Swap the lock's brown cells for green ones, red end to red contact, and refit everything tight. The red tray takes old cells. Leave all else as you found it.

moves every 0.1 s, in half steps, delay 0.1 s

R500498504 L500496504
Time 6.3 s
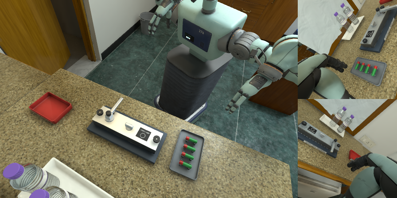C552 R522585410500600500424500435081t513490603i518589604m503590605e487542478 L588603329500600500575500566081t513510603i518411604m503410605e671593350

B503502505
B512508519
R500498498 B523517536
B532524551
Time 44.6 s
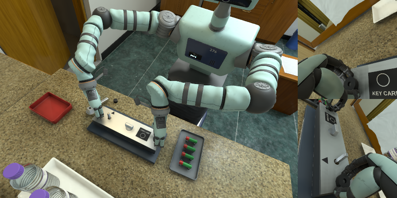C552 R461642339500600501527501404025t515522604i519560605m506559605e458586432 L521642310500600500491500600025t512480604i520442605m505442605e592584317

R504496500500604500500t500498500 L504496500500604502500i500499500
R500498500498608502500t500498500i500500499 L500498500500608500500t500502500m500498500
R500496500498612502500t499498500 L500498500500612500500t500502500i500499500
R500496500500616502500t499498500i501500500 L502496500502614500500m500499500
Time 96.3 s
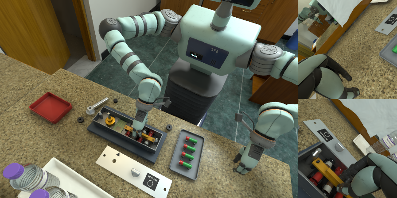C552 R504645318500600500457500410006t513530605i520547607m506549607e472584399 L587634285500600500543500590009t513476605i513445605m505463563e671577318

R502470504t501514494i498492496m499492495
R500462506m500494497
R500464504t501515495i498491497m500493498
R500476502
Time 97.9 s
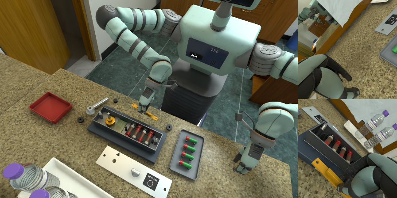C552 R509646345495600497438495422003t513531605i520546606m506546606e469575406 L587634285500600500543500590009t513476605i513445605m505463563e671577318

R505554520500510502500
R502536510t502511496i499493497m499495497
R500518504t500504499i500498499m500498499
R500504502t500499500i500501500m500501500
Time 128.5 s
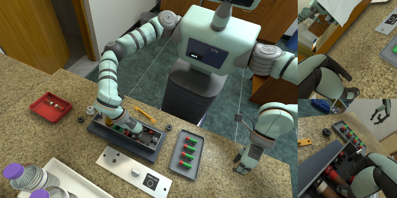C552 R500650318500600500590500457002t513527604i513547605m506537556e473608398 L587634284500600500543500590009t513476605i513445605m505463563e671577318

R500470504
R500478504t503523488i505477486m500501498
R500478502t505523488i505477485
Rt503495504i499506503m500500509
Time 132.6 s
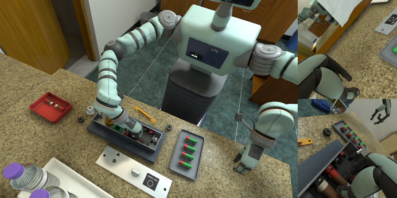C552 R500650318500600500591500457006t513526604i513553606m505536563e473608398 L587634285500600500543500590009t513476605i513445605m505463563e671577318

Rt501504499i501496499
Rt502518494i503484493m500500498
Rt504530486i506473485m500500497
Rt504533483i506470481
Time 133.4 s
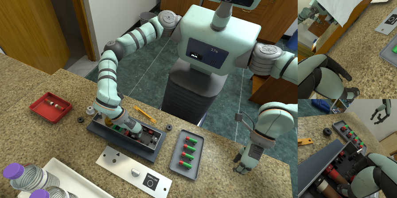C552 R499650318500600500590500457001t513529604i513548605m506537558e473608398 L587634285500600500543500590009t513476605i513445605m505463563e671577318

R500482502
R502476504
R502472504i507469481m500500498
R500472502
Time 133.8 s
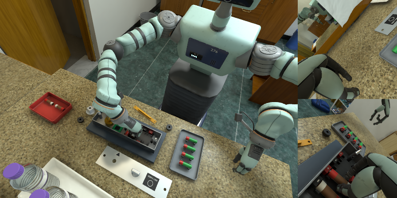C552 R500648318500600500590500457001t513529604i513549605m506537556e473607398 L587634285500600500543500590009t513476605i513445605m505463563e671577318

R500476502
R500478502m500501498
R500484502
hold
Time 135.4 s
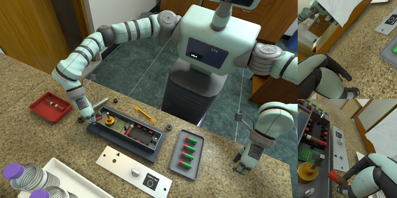C552 R455639327507600494546492411002t512528604i513549605m506538553e462601417 L587634285500600500543500590009t513476605i513445605m505463563e671577318

R394508548494548498500t502512496
R394506550494548498500t501511497i502488496
R396506552494548498500e493498534
R398508552494548498500e495496528
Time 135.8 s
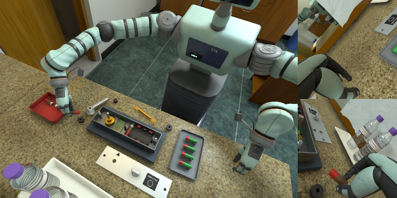C552 R431641337507599487510487401003t513528604i513549605m506538553e459602428 L587634285500600500543500590009t513476605i513445605m505463563e671577318

R398508552494548500500
R398508552494548500500
R400506548494546500500
R406506543494544502500
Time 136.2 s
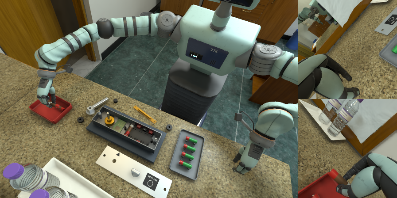C552 R407644348503598481474482405003t513528604i513549605m506538553e458601434 L587634285500600500543500590009t513476605i513445605m505463563e671577318

R427506533494534502500
R453504522496522502500
R480500509500512502500
R496496502
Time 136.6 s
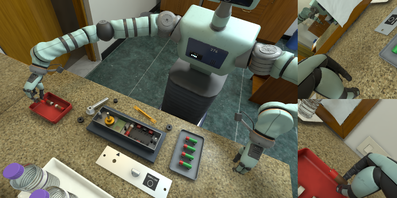C552 R392645354498597477453479414003t513528604i513549605m506538553e458603432 L587634285500600500543500590009t513476605i513445605m505463563e671577318

hold
hold
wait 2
R506494500
R508494500
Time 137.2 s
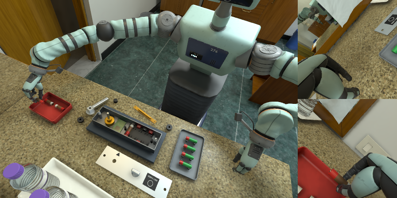C552 R391645354497597478453479414003t513528604i513549605m506538553e459603431 L587634285500600500543500590009t513476605i513445605m505463563e671577318

hold
hold
R500520500482502509500
R496542498467502517500
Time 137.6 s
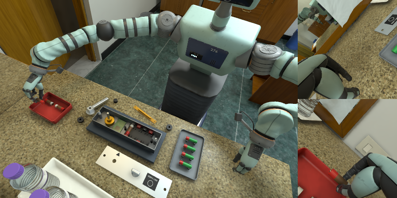C552 R392645354497597478453479414003t513528604i513549605m506538553e458603431 L587634285500600500543500590009t513476605i513445605m505463563e671577318

R496544502477502513500
R500536504t500508497i501491497
R502520502t500503499i500497499
R504506500t500499500i500501500
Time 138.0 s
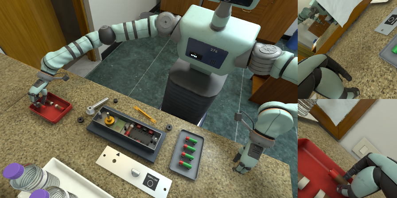C552 R390654353489592463454462419003t513528604i513549605m506538553e459612436 L587634285500600499543500590009t513476605i513445605m505463563e671577318

Ri500501500
Rt501498500i500502500
Rt501498500i500502500
Rt500496500i499504500
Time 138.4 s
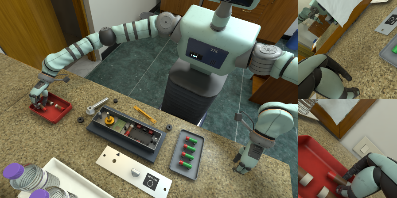C552 R391656353489592463454462419006t513526604i513551606m506538553e460613435 L587634285500600500543500590009t513476605i513445605m505463563e671577318

Rt500497500i500503500
Rt500498500m500500502
hold
R502478502
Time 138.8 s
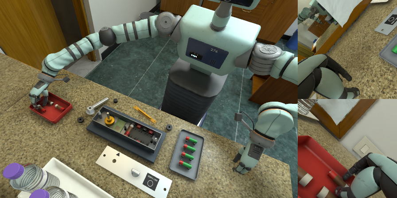C552 R391656353489592463454462419010t513524604i513555606m506538553e460613435 L587634285500600500543500590009t513476605i513445605m505463563e671577318

R504454502t499500500i500498500m500499505e494472504
R524442495502488500500t500502500i500497499m500499508e494464508
R553436484506472498500t499500500i500499500
R579446471510458498500t500502500i500497500
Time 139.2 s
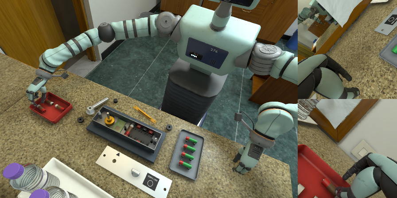C552 R392648352490593463457463418009t513524604i513554605m506537558e458608438 L587634285500600500543500590009t513476605i513445605m505463563e671577318

R600462460512450498500t500506499i500494499m499500500
R610476452512448498500t500501500i499500500
R612482450512448500500i500502500m500500501
R614484448512446502500m500500501
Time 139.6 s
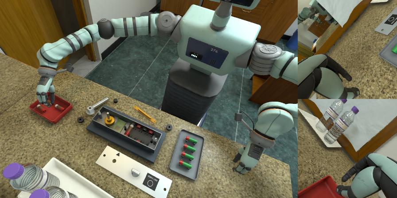C552 R413640344502596471488471405003t513527604i513550605m505537561e458604437 L587634285500600500543500590009t513476605i513445605m505463563e671577318

R616488448512446502500e508496442
R616492450512448504500e510496438
R616494452512448504500e514500434
R618496454510448506500e517502429
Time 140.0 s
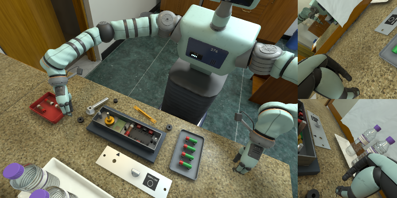C552 R441639332509598484532482407007t513525604i513553605m505537562e460603424 L587634285500600500543500590009t513476605i513445605m505463563e671577318

R618496458510448508500e523502431
R619498466508448508500e525500433
R621500472508448508500
R621500478508450508500
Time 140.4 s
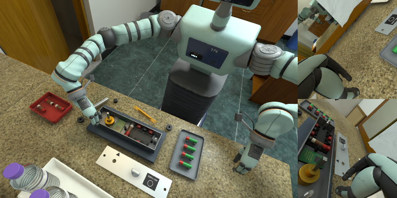C552 R464639324507599493563490423007t513525604i513553605m505537562e463603414 L587634285500600500543500590009t513476605i513445605m505463563e671577318

R617504486506452510500
R596502494504460508500
R570500501502470506500
R540500503502482502500
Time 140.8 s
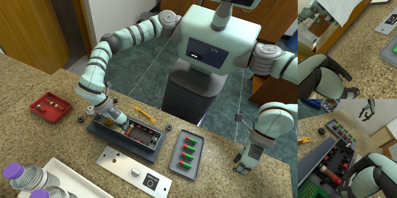C552 R488640321501600499587499450007t513525604i513553605m505537562e469603403 L587634285500600500543500590009t513476605i513445605m505463563e671577318

hold
R502498502500500500500
hold
hold
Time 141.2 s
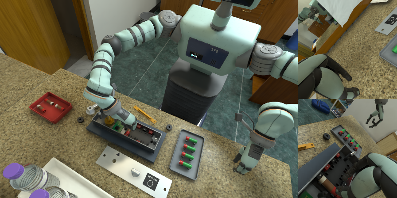C552 R493640321500600500590500457007t513525604i513553605m505537562e470603401 L587634285500600500543500590009t513476605i513445605m505463563e671577318

R498510502
R498528504
R498532504
R500526502
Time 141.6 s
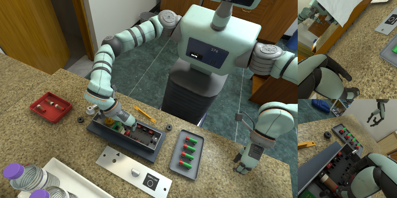C552 R493644321500600500590500457007t513525604i513553605m505537562e470605401 L587634285500600500543500590009t513476605i513445605m505463563e671577318

R500524502
R500522502
R502514504
hold
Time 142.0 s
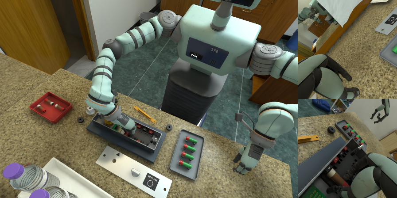C552 R493650321500600500590500457007t512525604i513553605m505537562e471609401 L587634285500600500543500590009t513476605i513445605m505463563e671577318

hold
R500502502500500500500i500498500
Ri500497500
hold
Ri500496500
hold
R498504504i500496500
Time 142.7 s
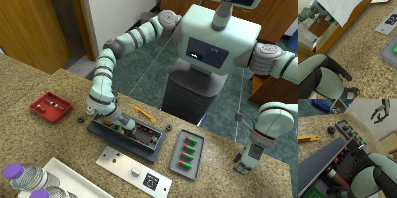C552 R493650321500600500590500457007t512524604i513550605m505537562e471609401 L587634285500600500543500590009t513476605i513445605m505463563e671577318

Rt501510498i501492497m500500499
Rt503523492i504480490m500500497
Rt504533484i506470482
Rt505534483i507470481m500500497
Rt504533483m500500497
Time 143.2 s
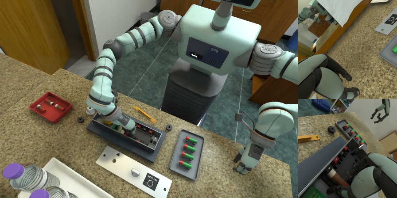C552 R493650321500600500590500457003t513527604i514547605m505537560e471609401 L587634285500600500543500590009t513476605i513445605m505463563e671577318

hold
R500500504m500500497
R500496504
R500490502
R500484502i507470481m500500498
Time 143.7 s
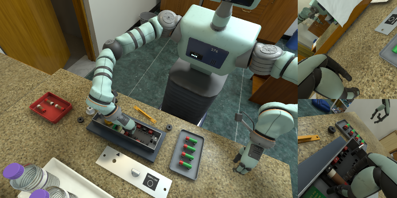C552 R493650321500600500590500457002t513528604i514547605m505537556e471609401 L587634285500600500543500590009t513476605i513445605m505463563e671577318

R500478504
R500472504
R502470502m500501498
R502474502
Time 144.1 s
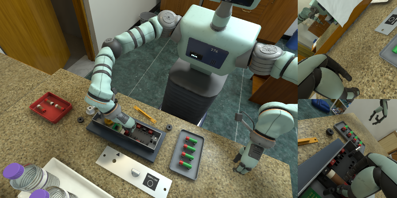C552 R493646321500600500590500457002t512527604i514547605m505537554e471607402 L587634285500600500543500590009t513476605i513445605m505463563e671577318

R500478502
hold
hold
R500496504
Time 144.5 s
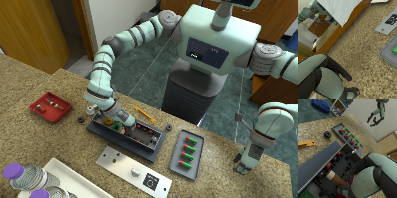C552 R493643321500600500590500457003t511528604i514547605m505538553e470605401 L587634285500600500543500590009t513476605i513445605m505463563e671577318

hold
hold
R498498506
hold
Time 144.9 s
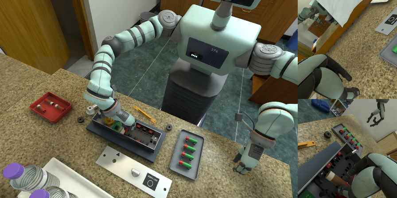C552 R493643321500600500590500457002t510528604i514547605m505538553e470605401 L587634285500600500543500590009t513476605i513445605m505463563e671577318

Rt508532483
hold
hold
R480480499498512498500t508530485i506473484e496488504
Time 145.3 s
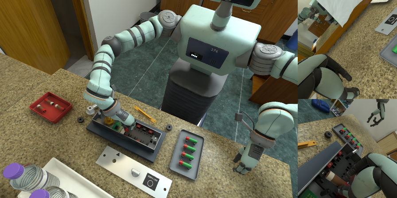C552 R493643321500600500590500457002t511528604i514547605m505538553e470605402 L587634285500600500543500590009t513476605i513445605m505463563e671577318

R456464498496526494500t507525490i505477489e487482516
R422468499492542492500t506521492i504481491e483490527
R392482500490554490500t505518493i503483493e481498537
R378492505488558490500t503516494i503485493
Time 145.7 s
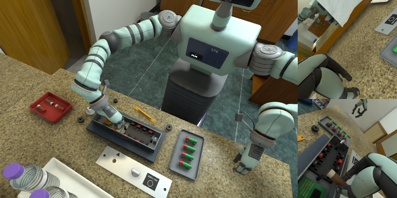C552 R480637320504600496577494436003t513527604i513548605m505538553e467602406 L587634285500600500543500590009t513476605i513445605m505463563e671577318

R375500513488560492500t502514495i502486494
R377504521486562495500t502513496
R379506530484562497500t501512496i501487495
R383508538484560497500
